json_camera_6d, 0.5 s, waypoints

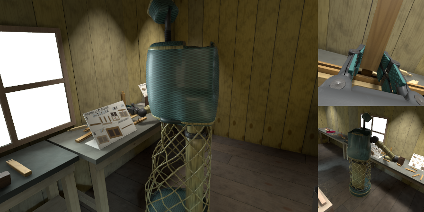R -356 18 2050, -84 -21 51, 55 -26 79, 39. Base. Camera 738, -4 -96 -29
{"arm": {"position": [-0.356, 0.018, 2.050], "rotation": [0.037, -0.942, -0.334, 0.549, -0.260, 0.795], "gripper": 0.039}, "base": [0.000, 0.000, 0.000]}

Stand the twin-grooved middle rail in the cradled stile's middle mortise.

{"arm": {"position": [-0.354, 0.016, 2.052], "rotation": [0.025, -0.937, -0.349, 0.542, -0.281, 0.792], "gripper": 0.030}, "base": [0.000, 0.000, 0.000]}
